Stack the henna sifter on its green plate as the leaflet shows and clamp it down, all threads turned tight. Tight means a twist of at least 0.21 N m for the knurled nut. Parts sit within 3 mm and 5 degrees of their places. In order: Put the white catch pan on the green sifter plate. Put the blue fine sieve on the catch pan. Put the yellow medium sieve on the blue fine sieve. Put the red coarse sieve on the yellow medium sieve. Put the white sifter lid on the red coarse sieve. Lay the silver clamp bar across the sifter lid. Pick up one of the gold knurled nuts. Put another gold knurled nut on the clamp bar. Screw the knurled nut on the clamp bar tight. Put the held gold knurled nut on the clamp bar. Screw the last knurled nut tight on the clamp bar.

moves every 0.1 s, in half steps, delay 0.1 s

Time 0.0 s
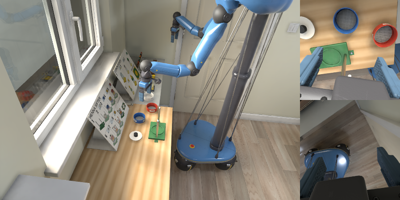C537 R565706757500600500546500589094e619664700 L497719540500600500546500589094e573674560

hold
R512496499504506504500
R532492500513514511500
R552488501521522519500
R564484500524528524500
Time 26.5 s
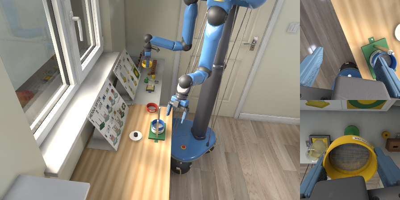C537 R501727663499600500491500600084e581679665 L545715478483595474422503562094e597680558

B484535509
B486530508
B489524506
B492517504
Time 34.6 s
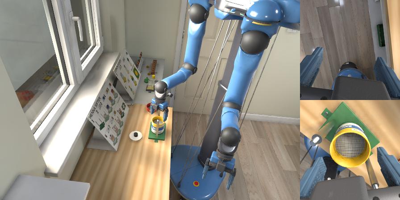C537 R520733511500600499425500566094e571680572 L576715381488595471411503545094e611680470

R495426520502514498500
R489446541500522498500
R482470567500528500500
R478490588502532500500
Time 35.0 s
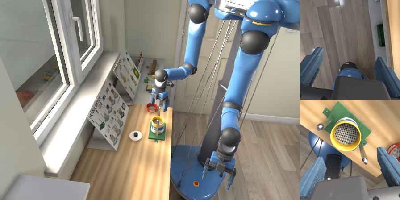C537 R518719516500600499432501574094e572680573 L576715381488595471411503545094e611680470

R476510596502534500500
R474528594500536500500
R476542590502536500500
R479552584502534500500
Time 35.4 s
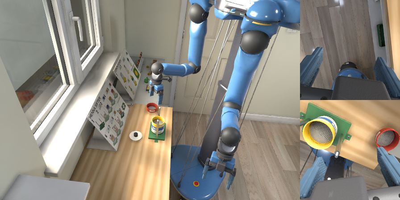C537 R513721538500600499456501590094e581679577 L576715381488595471411503545094e611680470

R483564577502534500500
R487572573502536500500
R492578567502536502500
R500580562502536502500
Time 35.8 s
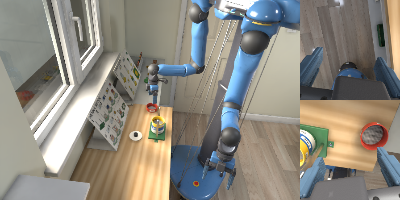C537 R509733552501600499478501598094e585678575 L576715381488595471411503545094e611680470

R506576562502534502500
R506570562502532502500
R505558546500526502500
R504544528500518502500
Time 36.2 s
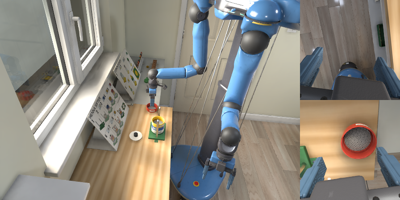C537 R510751567501600499506501600094e588678571 L576715381488595471411503545094e611680470

R503524514
R500508506502502500500
hold
hold
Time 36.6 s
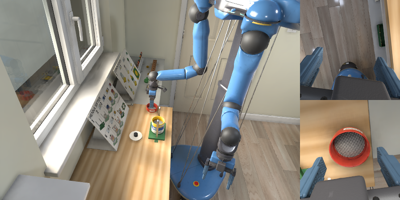C537 R511756570500600500512500599094e588678571 L576715381488595471411503545094e611680470

R500520498
R498540496500500502500
R498546498
R500540500
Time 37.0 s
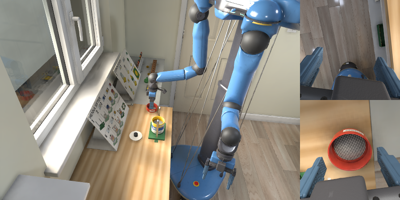C537 R510760570500600500512500599094e587678571 L576715381488595471411503545094e611680470

R500532500
R500524500
R500514500
hold
